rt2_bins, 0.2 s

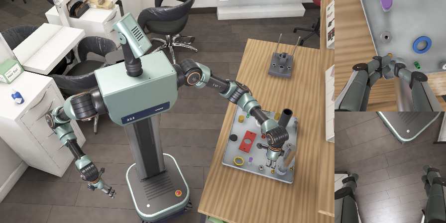R 158 -339 746, 0 0 -100, 64 77 0, 126, tips 0 -75 146, 12 74 147, -12 74 147. L 455 519 924, 9 11 -99, -59 81 4, 0, tips 0 5 146, 12 -6 146, -12 -6 147. Base. Camera 884 -141 2129, -61 19 -77, 37 93 -6

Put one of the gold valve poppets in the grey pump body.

0 129 128 128 128 128 128 0 128 128 128 128 128 128 128 128 128 129 128 127 128 128 128 255 128 123 126 128 130 127 128 131 127 128 128 128
